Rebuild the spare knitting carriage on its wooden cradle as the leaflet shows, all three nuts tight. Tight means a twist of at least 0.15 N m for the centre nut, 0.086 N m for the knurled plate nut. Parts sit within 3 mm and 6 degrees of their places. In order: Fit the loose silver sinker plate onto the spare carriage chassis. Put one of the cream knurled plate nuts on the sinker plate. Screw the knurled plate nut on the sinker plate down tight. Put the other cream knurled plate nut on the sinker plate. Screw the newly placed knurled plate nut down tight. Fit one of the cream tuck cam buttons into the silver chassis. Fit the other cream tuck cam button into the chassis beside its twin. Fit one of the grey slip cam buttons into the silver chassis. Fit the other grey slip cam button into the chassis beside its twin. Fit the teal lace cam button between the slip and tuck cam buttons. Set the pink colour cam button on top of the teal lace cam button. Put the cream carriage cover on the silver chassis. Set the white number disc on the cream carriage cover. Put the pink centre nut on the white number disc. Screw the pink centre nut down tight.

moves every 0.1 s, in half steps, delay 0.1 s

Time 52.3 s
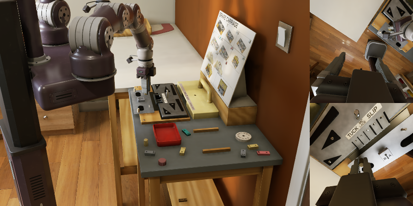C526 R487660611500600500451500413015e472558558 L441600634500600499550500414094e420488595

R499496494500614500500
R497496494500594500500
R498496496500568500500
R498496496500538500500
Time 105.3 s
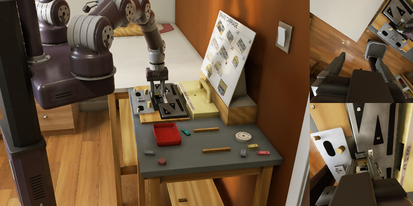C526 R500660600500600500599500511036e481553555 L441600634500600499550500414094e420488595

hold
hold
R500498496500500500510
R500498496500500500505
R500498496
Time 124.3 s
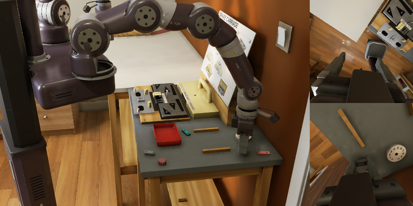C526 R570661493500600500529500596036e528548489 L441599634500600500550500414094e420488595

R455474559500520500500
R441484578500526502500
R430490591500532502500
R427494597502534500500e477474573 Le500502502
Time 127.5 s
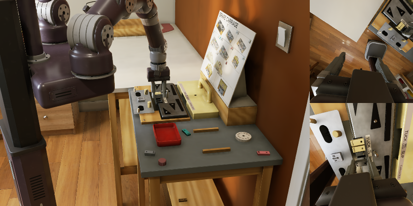C526 R501657590500600500599500511036e483543552 L441600634500600499550500414094e420488595

hold
hold
R500502498
R500506500
R500506500
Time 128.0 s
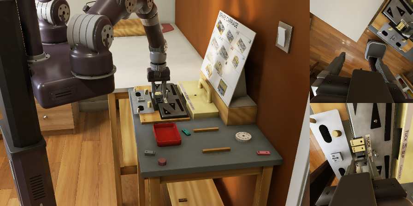C526 R501657590500600500599500511036e483543552 L441600634500600500550500414094e420488595

R498506498
R498504498
hold
R498502502
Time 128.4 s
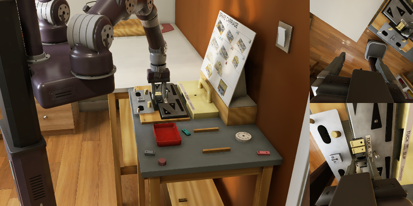C526 R501658591500600500599500511036e483545552 L441600634500600500550500414094e420488595

R498502504
R498502504
R500498504
R502496502
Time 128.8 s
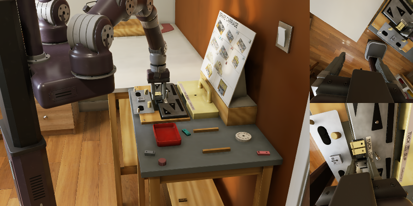C526 R501659591500600499599500511036e483546553 L441600634500600499550500414094e420488595

hold
R500498500
R496498500
R496502500
R500504500
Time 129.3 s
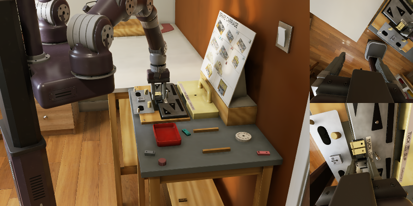C526 R501659591500600499599500511036e483546553 L441600634500600500550500414094e420488595

R502506500
R502504498
R502502498
hold
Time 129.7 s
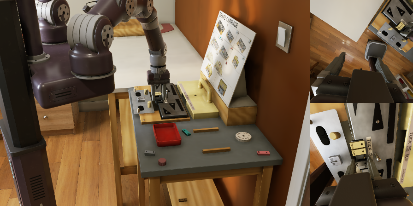C526 R501660591500600500599500511036e483547553 L441600634500600500550500414094e420488595

R500500498
hold
R500500498500500500510
R500500498500500500505
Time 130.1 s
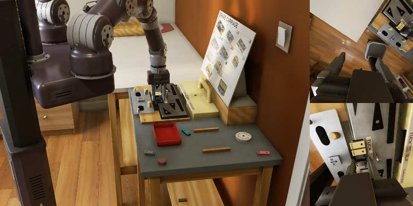C526 R501660591500600500599500511040e483547553 L441600634500600500550500414094e420488595

R500496496
R499480494
R499464490
R496458478500502500500
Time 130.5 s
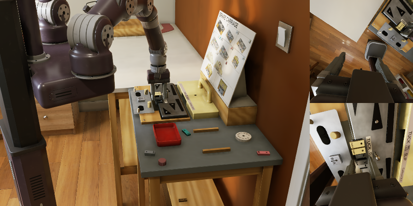C526 R501658591500600500599500511041e483546553 L441600634500600499550500414094e420488595

R494462460500504500500
R494474434500506500500
R493486410500508500500
R490494391500508500500
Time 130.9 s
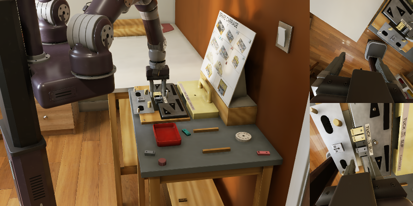C526 R500652581500600500600500508041e483535549 L441600634500600499550500414094e420488595

R488496379498510500500
R488498373498510500500
R488500373498510500500
R488502375498510500500
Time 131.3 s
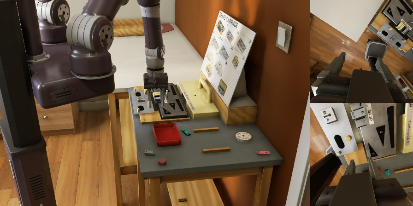C526 R497651556500600500600500501041e486526542 L441600634500600499550500414094e420488595

R488500375500512500500e534488459 Le500502500
R488500375500512500500
R490500374498510500500
R488502373498510500500
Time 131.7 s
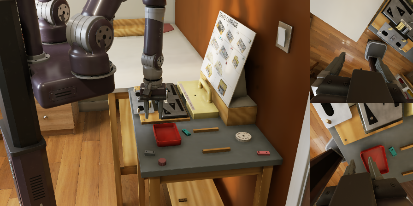C526 R494651531500600501600500493041e493523533 L441600634500600499550500414094e420489595

R488500377498510500500
R489500389498508500500
R490504400498508498500
R493510422498506498500
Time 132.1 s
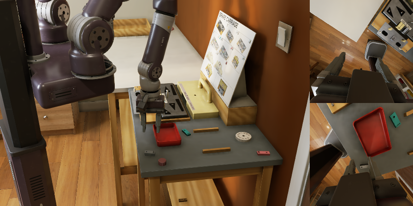C526 R491651507499600501599501487041e504525518 L441600634500600499550500414094e420489595

R494516442498506498500
R499520464
R498522482
R499514494
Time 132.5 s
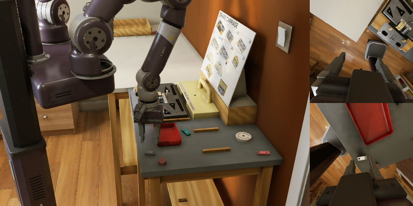C526 R490655497500600500599500483041e511530506 L441599634500600500550500414094e420489595

hold
hold
hold
hold
R500514498500500500505
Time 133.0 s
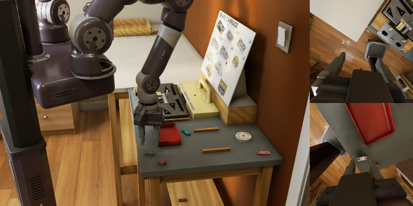C526 R490656496500600500599500483041e512532506 L441600634500600500550500414094e420489595

R500530498
R500538498
R500538498
R500530498
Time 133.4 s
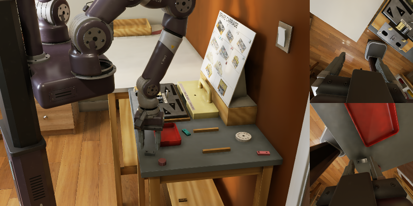C526 R490661496500600500599500483046e513538506 L441600634500600500550500414094e420489595

R500520498
R498510498
hold
hold
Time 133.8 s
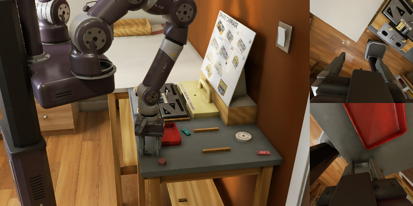C526 R490666496500600500599500483046e514544506 L441600634500600500550500414094e420489595

hold
R500498498500500500481
hold
hold
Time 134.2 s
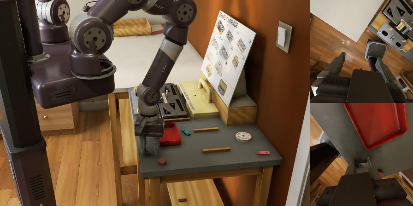C526 R490666496500600500599500483035e514544506 L441600634500600500550500414094e420489595

hold
R498490500
R498472500500502500500
R499458510500510500500
R500454524500522500500
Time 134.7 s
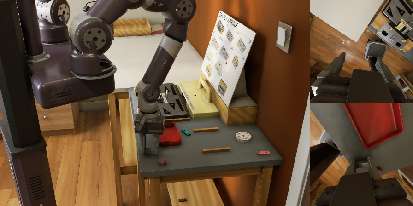C526 R490663496500600500598500482036e513541506 L441600634500600500550500414094e420489595

R504462546502542500500
R506474568502562502500
R508484588502580502500
R510488606502596502500
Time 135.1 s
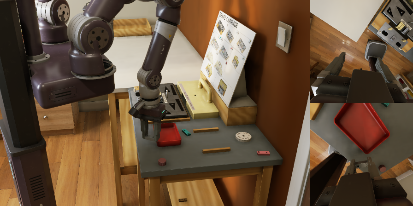C526 R492656507500600499586500449036e507531516 L441600634500600500550500414094e420489595

R511492613502606500500
R513494615502608500500
R513492615502610502500
R513492617502610502500
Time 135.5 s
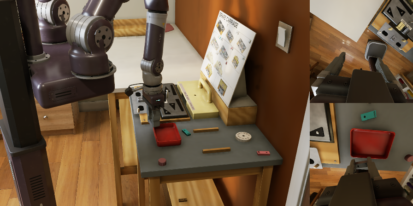C526 R495654531500600499528499404036e496527531 L441600634500600500550500414094e420489595

R513492615502610500500
R513494615502610500500e471510537 Le502500500
R515492619502608498500
R513490615502606500500
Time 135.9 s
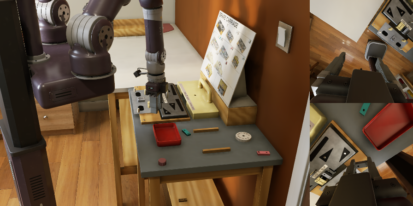C526 R498653555500600499451499413036e489527540 L441600634500600500550500414094e420489595

R512492605502600500500
R511496593502592500500
R509500577502576500500
R506506560502558500500
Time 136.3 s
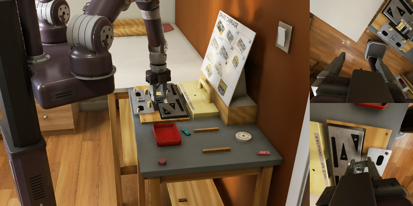C526 R501652577500600499407499464036e485532547 L441600634500600500550500414094e420489595

R504514540502540500500
R502518520502522500500
R501516506
R500508500502502500500
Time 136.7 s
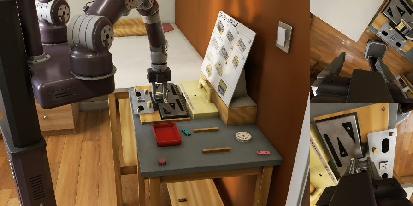C526 R502656584499600499401499489036e484539550 L441600634500600500550500414094e420489595

hold
R500498496
hold
hold
hold
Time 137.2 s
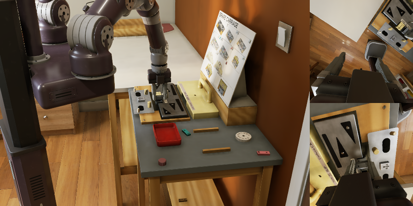C526 R502656584500600500401500489036e484540550 L441600634500600499550500414094e420489595

R500502498
R498508500
R498510500
R498510500
R498506502
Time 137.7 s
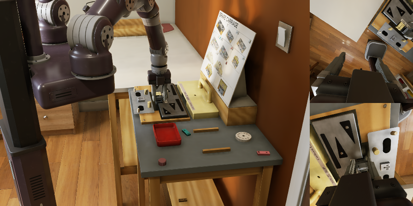C526 R502658585499600500401499489036e484542550 L441600634500600500550500414094e420489595

R498502502
R496498498
R495498494
R501500492
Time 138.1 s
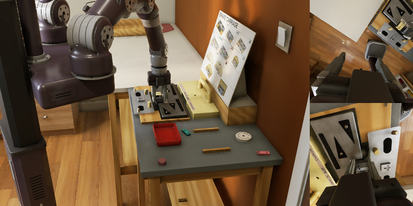C526 R501659585500600500401500489036e484543551 L441600634500600500550500414094e420489595

R507498493
R506498499
R503498506
R499504506
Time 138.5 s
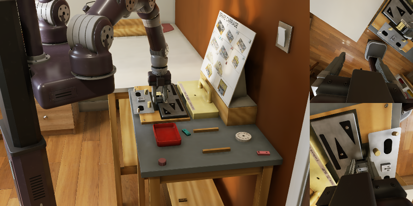C526 R502659584499600500401499489036e485542550 L441600634500600499550500414094e420489595

R496506500
R495508494
R495506490
R497506488
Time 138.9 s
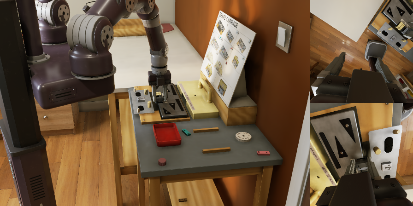C526 R502659586500600500401500489036e484543551 L441599634500600500550500414094e420489595

R497506486
hold
R497508490
R497510494
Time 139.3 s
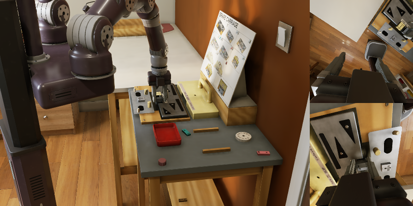C526 R502659585500600501401500489036e485542550 L441600635500600499550500414094e420489595

R498512498
R498514498
hold
hold
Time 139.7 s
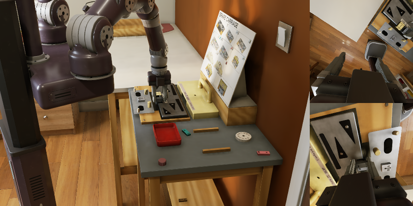C526 R502659585500600500401500489036e484543551 L441599634500600500550500414094e420489595

R498506498
R498498498
R496498500
R496500502
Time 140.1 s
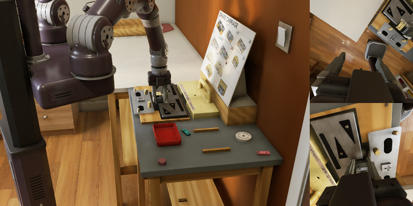C526 R502659585500600500401500489036e484543551 L441600634500600499550500414094e420489595

R494500499
R495500490
R501500488
R505500489
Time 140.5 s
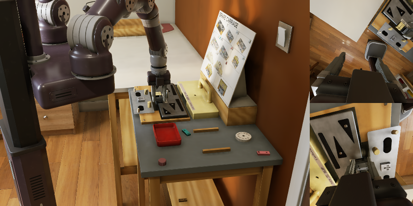C526 R501659585500600500401500489036e484542551 L441600634500600500550500414094e420489595

R506498499
R504500504
R500502502
R498504500
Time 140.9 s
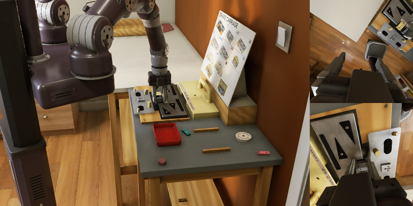C526 R502659585499600499401499489036e485543550 L441599634500600500550500414094e420489595

hold
hold
hold
R500498498
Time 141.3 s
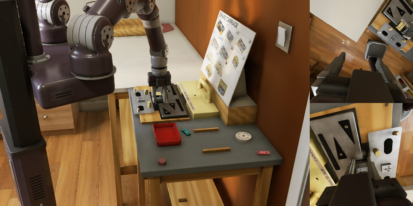C526 R502660585499600500401499489036e484543551 L441600635500600499550500414094e420489595

hold
R500502498
R500506498
hold
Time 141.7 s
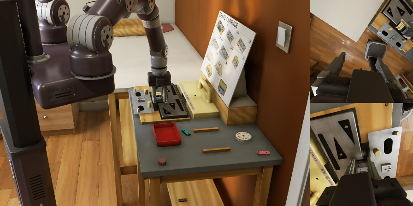C526 R502660585499600500401499489036e484544551 L441599634500600500550500414094e420489595

hold
hold
R500498498500500498510
R500498498500500498505
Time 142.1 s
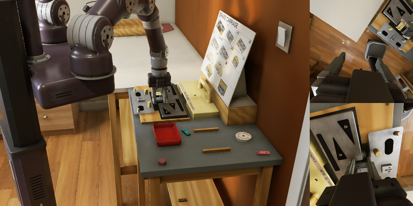C526 R502661585500600500401499489036e485544551 L441600634500600499550500414094e420489595

hold
hold
R500488496
R499470494500498500500
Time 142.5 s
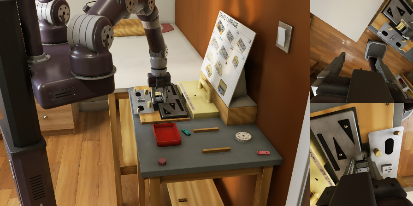C526 R502661585500600500401500489041e484544551 L441600634500600499550500414094e420489595

R504458484500488500500
R513458469500472500500
R523468446500450500500
R535482420500426500500
